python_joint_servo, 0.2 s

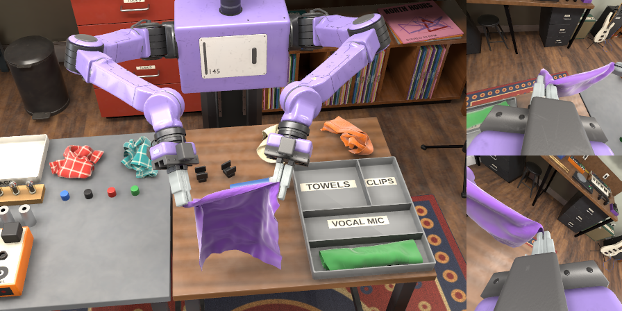R joints 120 36 71 83 -91 -55 24, 714 -152 272, 84 14 -53, 47 -69 55, 2. L joints 122 24 66 75 -79 -45 50, 715 52 273, 78 -32 -54, -38 -92 0, 6. Torso joints 617. Base. Camera 1461 -80 1177, -69 4 -72, 8 100 -2
right.servo_j([2.098, 0.624, 1.231, 1.452, -1.588, -0.964, 0.415])
right.gripper.move(0.002)
left.servo_j([2.127, 0.413, 1.158, 1.309, -1.379, -0.780, 0.866])
left.gripper.move(0.006)
torso.move(0.617)
base.move(0.000, 0.000, 0.000)

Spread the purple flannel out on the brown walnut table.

right.servo_j([2.048, 0.613, 1.212, 1.433, -1.630, -0.918, 0.416])
right.gripper.move(0.003)
left.servo_j([2.076, 0.396, 1.140, 1.290, -1.424, -0.742, 0.885])
left.gripper.move(0.005)
